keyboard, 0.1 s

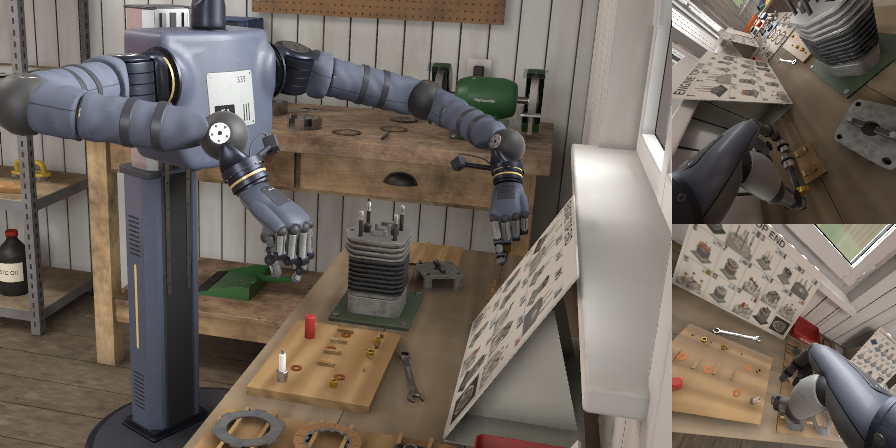R -57 437 1183, 0 100 0, 88 0 -48, 10, tips 15 29 124, 15 64 125, 7 44 74, -10 40 66, -21 39 60. L 357 533 1605, 15 99 -4, 24 0 97, 58, tips 15 3 125, 15 -95 126, 6 -45 63, -10 -42 56, -22 -42 51. Base. Camera 608, 1 29 96, 100 -4 0

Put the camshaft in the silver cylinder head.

L> a15 r14 s6 x15
